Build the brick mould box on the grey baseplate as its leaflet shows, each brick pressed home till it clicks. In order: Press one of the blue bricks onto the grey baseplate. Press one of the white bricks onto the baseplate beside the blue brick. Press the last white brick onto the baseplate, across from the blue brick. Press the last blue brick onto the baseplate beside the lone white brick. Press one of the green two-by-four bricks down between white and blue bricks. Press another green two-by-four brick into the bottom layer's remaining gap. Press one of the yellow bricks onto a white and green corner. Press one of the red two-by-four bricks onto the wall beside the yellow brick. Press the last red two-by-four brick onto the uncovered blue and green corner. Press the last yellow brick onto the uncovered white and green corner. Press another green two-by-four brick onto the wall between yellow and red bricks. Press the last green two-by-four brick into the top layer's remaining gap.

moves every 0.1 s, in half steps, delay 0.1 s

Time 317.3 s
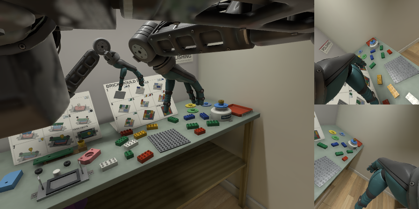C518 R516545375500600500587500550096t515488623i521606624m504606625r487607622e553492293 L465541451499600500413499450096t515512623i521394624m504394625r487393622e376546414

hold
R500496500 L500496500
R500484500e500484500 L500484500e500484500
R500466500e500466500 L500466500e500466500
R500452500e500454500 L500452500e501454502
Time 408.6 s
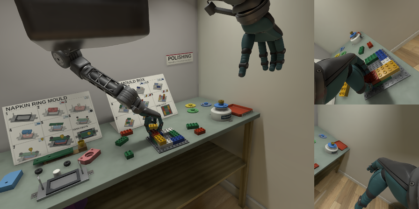C518 R566520364500600500587500550096t515488623i521606624m504606625r487607622e585463270 L488596431500600500411500455026t514476624i524436625m506436624r490458557e396497450

L489532498
hold
hold
hold
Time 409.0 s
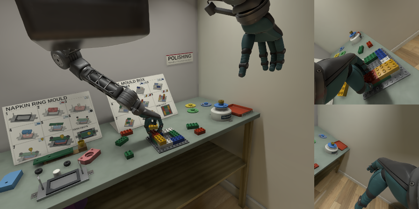C518 R566520364500600500587500550096t515488623i521606624m504606625r487607622e585463270 L488598431501600500411501455025t515476624i524436625m506436624r490458556e395498449

L494508499t501483496i499509498m500507498
L499498498t499500500i500501500m500501500
L499498498t500502500i500498500m500498500
Lt500504500i500496500m500496500
L500500500t501508500i500487500m500489500r500501502
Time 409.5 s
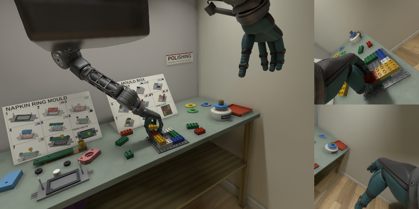C518 R566520363500600500587500550096t515488623i521606624m504606625r487607622e585464270 L487597431500600500411500455029t514479624i524435625m506435625r490458556e396498450

Lt501508500i500488500m500489500r500501505
Lt500503500i500492500r500501505
Lt500496500i500501500m500500501r500501508
L500486500500498500500t500492500i499504500m500503500r500501505
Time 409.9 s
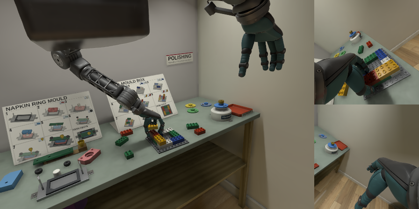C518 R566520363500600500587500550096t515488623i521606624m504606625r487607622e585463270 L487597431500600500411500455048t515486624i524423625m506423625r490459560e396498449

L498466501500494500500t501485498i499507499m500507499r500500502
L489460505500484500500t500495499i500503499m500502499r500500501
L478472513500472500500t500502500i500499500m500499500e488480504
L467486516500464500500m500498501e484486494
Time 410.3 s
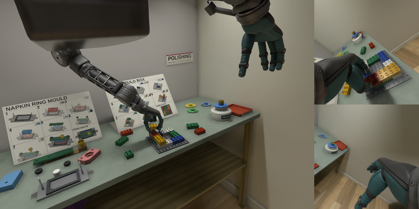C518 R566520364500600500587500550096t515488623i521606624m504606625r487607622e585463270 L487592431500600500413500450030t516474623i523429625m506428624r490459565e395494451

L464492518500462500500
L462496519500460500500
L463500521500460500500
L465500520501460502500
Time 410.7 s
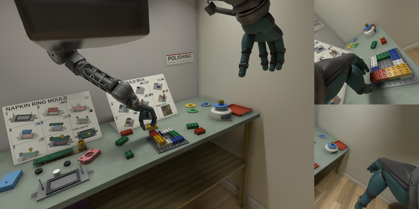C518 R566520363500600500587500550096t515488623i521606624m504606625r487607622e585463270 L479590435500600499430500428039t515480624i523426625m506426625r490460566e391492449

L465500520501460502500
L464500518500460500500
L462500519500462500500e486500480
L462500519501462502500e487502482
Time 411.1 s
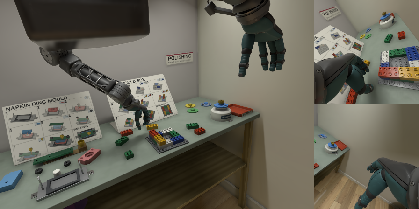C518 R566520363500600500587500550096t515488623i521606624m504606625r487607622e585463270 L472589439500600499454499411039t515480624i523426625m506426625r490460566e387492444

L463500521503460500500e485504479
L464502518500460500500
L465502520500462500500
L463502521500462500500
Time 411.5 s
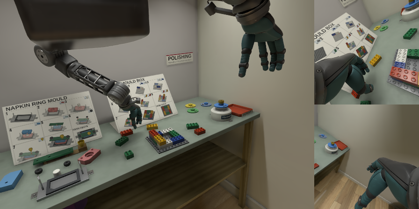C518 R566520363500600500587500550096t515488623i521606624m504606625r487607622e585463270 L464589443500600500480500402039t515480624i523426625m506426625r490460566e384493440

L462502519501460502500
L462504519501460502500e492510474
L465506520500460500500
L466508521500462500500
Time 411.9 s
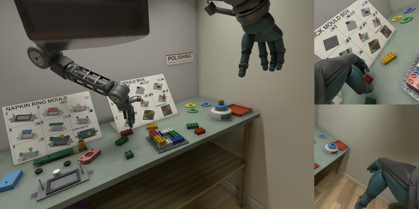C518 R566520363500600500587500550096t515488623i521606624m504606625r487607622e585463270 L456590447500600500509500400039t515480624i523426625m506426625r490460566e382494434

L465512517500462500500
L472518515500464500500
L479526512500468500500e506528474
L489522505500478500500e508524484
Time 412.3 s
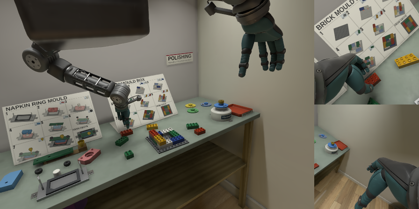C518 R566520363500600500587500550096t515488623i521606624m504606625r487607622e585463270 L450593451500600500536500407039t515480624i523426625m506426625r490460566e380497427

L497510502
hold
hold
hold
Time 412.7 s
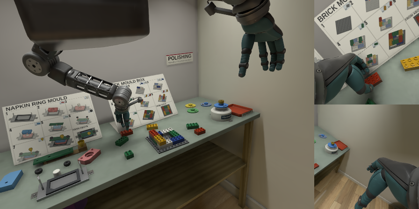C518 R566520363500600500587500550096t515488623i521606624m504606625r487607622e585463270 L448595452500600500545500411039t515480624i523426625m506426625r490460566e381500425

hold
L497516502500498500500
L492530503
L494532502
L498524501t500495500i500504500m500505500
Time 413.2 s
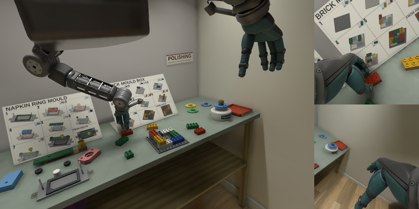C518 R566520363500600500587500550096t515488623i521606624m504606625r487607622e585463270 L448599452500600500546500411039t515480624i523426625m506426625r490460566e382502425

L500516503
L498512501i500505500m500505500
L498508501t500497500i500504500m500505500
Lt500502500i500504500m500499500
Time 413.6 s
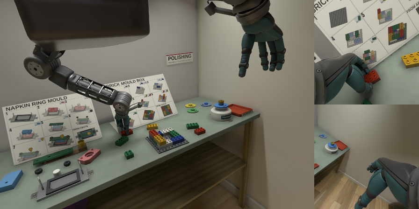C518 R566520363500600500587500550096t515488623i521606624m504606625r487607622e585463270 L447602453500600500545500411030t515476624i523430625m506431625r490460566e383504424

Li500505500m500499500
L498502501t500496499i500501499m500502499
L498502501t501488498i500502499m500505499r500500498
Lt501481496i499504499m500507498r500500497
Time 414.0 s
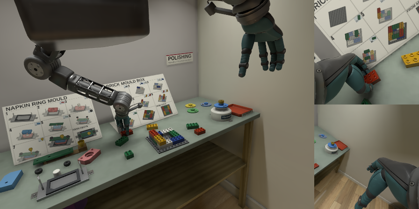C518 R566520363500600500587500550096t515488623i521606624m504606625r487607622e585463270 L447603453500600500545500411030t515478624i523434625m506433625r490460566e383504424

L500498500t501482496i499507499m500507498
L500478500500502500500i499508498m500508497r500500497e495486511
L503454498500508500500r500500497e488470521
L515444494500520500500e486462529
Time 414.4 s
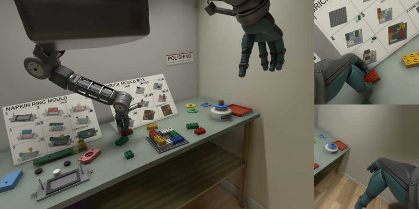C518 R566520363500600500587500550096t515488623i521606624m504606625r487607622e585463270 L447601453500600500545500411027t515475624i523433625m507433625r490460563e383503424

L529448489500530500500r500500497e491464533
L543458484500536500500e503476535
L552468480500538500500
L557478477500540500500r500499498
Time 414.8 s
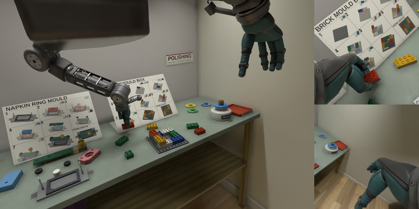C518 R566520364500600500587500550096t515488623i521606624m504606625r487607622e585463270 L452591451500600500528500404027t515475624i523433625m507433625r490459559e381496431

L559484476500540500500
L560488477500538500500
L562490476500538500500r500499499
L562494476500538500500
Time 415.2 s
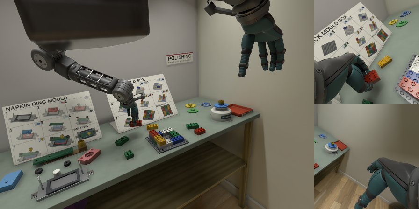C518 R566520363500600500587500550096t515488623i521606624m504606625r487607622e585463270 L464587446500600500500500400027t515475624i523433625m507433625r490459557e384497436

L562496476500538500500e525514522
L560498477499538498500e528514522
L560498477499538498500e527516518
L560500477500538500500e526520513
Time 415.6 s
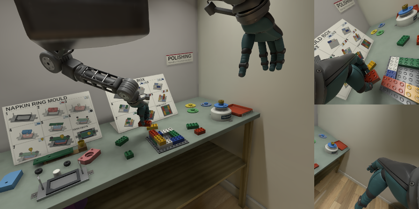C518 R566520363500600500587500550096t515488623i521606624m504606625r487607622e585463270 L477586441500600500472500404027t515475624i523433625m507433625r490458556e390500440

L562500476500538500500e528520512
L562500476499538498500e529518514
L562500476497538500500
L560500477498538501500
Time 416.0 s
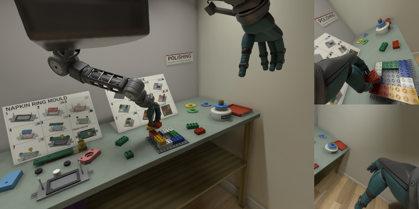C518 R566520363500600500587500550096t515488623i521606624m504606625r487607622e585463270 L490586436500600500447500415027t515475624i523433625m507433625r490458556e395505442

L562500476500538500500
L560498475499538498500
L560500477499536498500
L560502477500536500500
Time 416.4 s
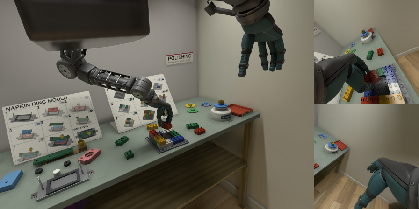C518 R566520363500600500587500550096t515488623i521606624m504606625r487607622e585463270 L503586431500600500426500433027t515475624i523433625m507433625r490458556e402509445

L557506477500536500500
L543514484499528498500
L526520492499518498500
L511514495
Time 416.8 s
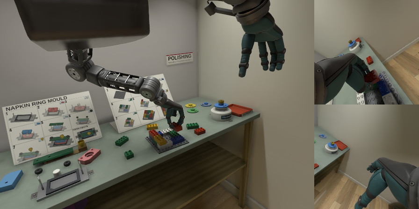C518 R566520363500600500587500550096t515488623i521606624m504606625r487607622e585463270 L514587427500600500412500453027t515475624i523433625m507433625r490458556e410513447

L503506498
hold
hold
L500500500500502500500
hold
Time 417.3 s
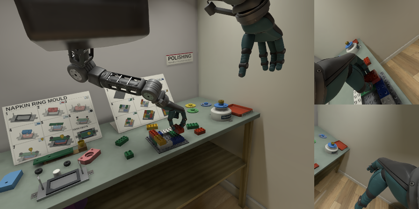C518 R566520363500600500587500550096t515488623i521606624m504606625r487607622e585463270 L516589426500600500410500456027t515475624i523433625m507433625r490458556e411514446

L498508501
L498524501500502500500
L499530498500504500500
L500524500t502483495r500499499
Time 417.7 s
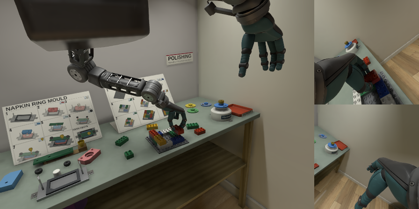C518 R566520363500600500587500550096t515488623i521606624m504606625r487607622e585463270 L516592426500600500409500458027t515475624i523433625m507433625r490458556e411514446

L501514502
L500510500
L500508500
hold
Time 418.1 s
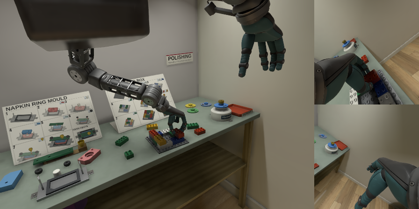C518 R566520363500600500587500550096t515488623i521606624m504606625r487607622e585463270 L516595426500600500409500459027t516475624i523433625m507433625r490457556e412515445

hold
L496510501t502480495i499509498m499510497
L493520500t503470490i498514496m499515495r500500501e503500500
L490528500t503469489
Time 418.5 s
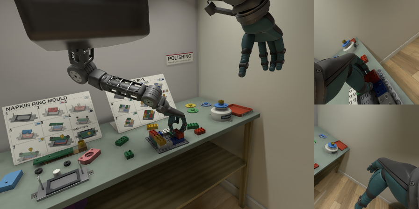C518 R566520364500600500587500550096t515488623i521606624m504606625r487607622e585463270 L516596426501600500409501459026t516475624i524433625m506434625r490457556e412516445

L487534499t503468488i498515495m499515494
L489532498m499515494
L489526498
hold
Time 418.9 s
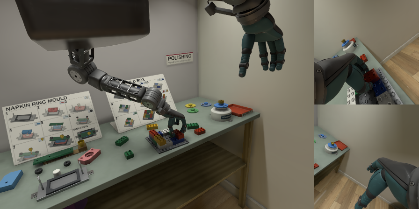C518 R566520364500600500587500550096t515488623i521606624m504606625r487607622e585463270 L516598426502600500409502459025t516474624i523434625m506434624r490457556e412516445

hold
L494510499t501484496i499508498m500508498
L499498498t500501500i500501500m500501500
L499498498t500502500i500498500m500498500
Lt500503500i500496500m500496500
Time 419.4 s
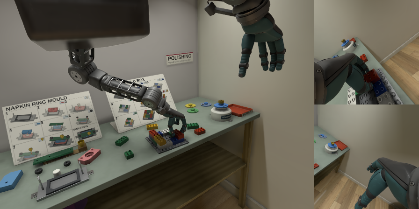C518 R566520363500600500587500550096t515488623i521606624m504606625r487607622e585463270 L516598426500600500409500459028t516477624i523433625m507434625r490457556e412516445

Lt500507500i500490500m500490500r500501502
Lt500508500i500491500m500490500r500501505
Lt500505500m500493500r500501505
Lm500498500r500501505
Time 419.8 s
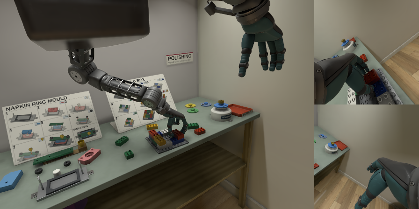C518 R566520363500600500587500550096t515488623i521606624m504606625r487607622e585463270 L515598426500600500409500459045t516484624i523424625m507424625r490458560e412516445

L498488501500498500500r500501504
L498468504500492500500r500502504
L488462514500484500500
L475472527500472500500
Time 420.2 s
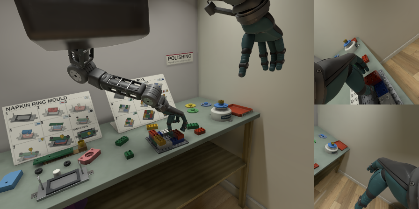C518 R566520363500600500587500550096t515488623i521606624m504606625r487607622e585463270 L515594427500600500411500455046t516484624i523423625m507423625r490460565e412515445

L466486539500466500500t499500500
L464494543500462500500
L462498544500462500500
L461498542500462500500e481492494
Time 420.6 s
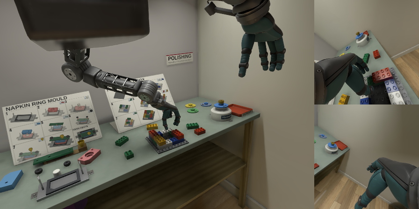C518 R566520363500600500587500550096t515488623i521606624m504606625r487607622e585463270 L508591435500600500424500435046t515484624i523423625m507423625r490460566e406513444

L462500544501462502500e484492494
L463500545501462502500
L463502541500462500500
L461500542500462500500
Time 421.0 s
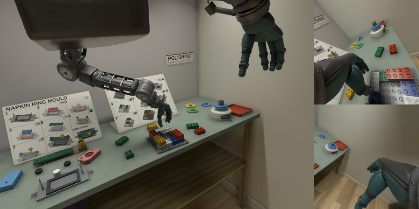C518 R566520363500600500587500550096t515488623i521606624m504606625r487607622e585463270 L500591444500600500445500416046t515484624i523423625m507423625r490460566e402511443

L461500542500462500500
L464500543500462500500
L464502543501462502500e491502491
L464504543501462502500e494502492
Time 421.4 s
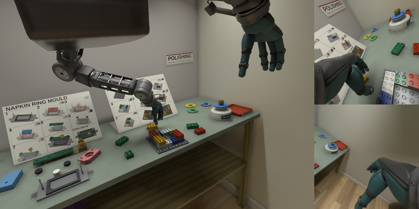C518 R566520363500600500587500550096t515488623i521606624m504606625r487607622e585463270 L492591453500600499470500405046t515484624i523423625m507423625r490460566e399510440

L464506543500462500500
L463510541500462500500
L468518535500466500500
L478526525501472502500
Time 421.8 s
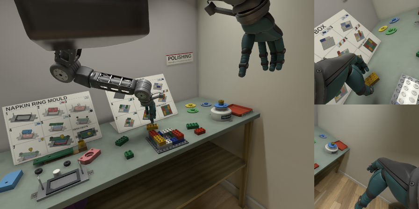C518 R566520363500600500587500550096t515488623i521606624m504606625r487607622e585463270 L484592461500600500497500400046t515484624i523423625m507423625r490460566e398511437

L489526515501480502500
hold
hold
hold
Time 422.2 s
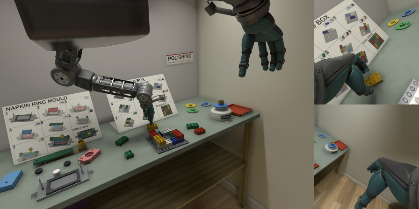C518 R566520363500600500587500550096t515488623i521606624m504606625r487607622e585463270 L482596464500600500509500400046t515484624i523423625m507423625r490460566e399515434

hold
L501512502
L502524506t500495500i501504500m500504500
L501528504
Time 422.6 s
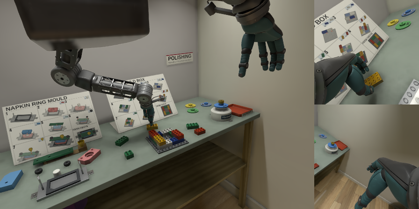C518 R566520364500600500587500550096t515488623i521606624m504606625r487607622e585463270 L482598464500600500509500400046t515484624i523423625m507423625r490460566e399515434

L501524502m500504500
L500518500t500496500i500504500m500504500
L500512500m500504500
L498506501t500497500i500504500m500504500
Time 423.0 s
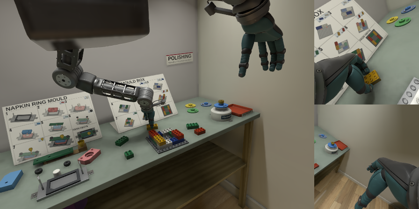C518 R566520363500600500587500550096t515488623i521606624m504606625r487607622e585463270 L483602465500600500508500400035t515479624i524428625m507429625r490460566e401517432

L500504500t500497500i500503500m500504500
Lt500496500i500503500m500504500
Li500503500m500501500
Lt500501500i500503500m500499500
Lt500497499i499500500m500502499
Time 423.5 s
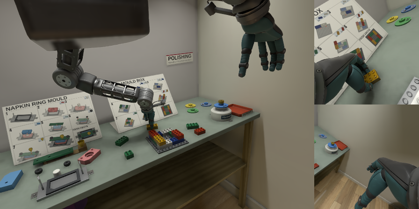C518 R566520364500600500587500550096t515488623i521606624m504606625r487607622e585463270 L482603465499600500508500400029t515476624i524432625m507432625r490460566e401517432

L500498500t501490498i499502499m500505498r500499498
L500478500499504498500t502483496i499505499m499508498r500500497e492486516
L502456499500508500500t502483496i499507499m499508498e483474524
L503448498500520500500t501484496i499508498r500500497
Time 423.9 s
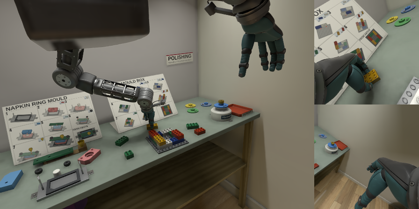C518 R566520363500600500587500550096t515488623i521606624m504606625r487607622e585463270 L483602465500600500508500400028t515475624i523432625m507432625r490460564e401516433

L510454490500532500500m500509497r500500497
L517462483500538500500
L523468477500538500500r500500497
L528476473500538500500
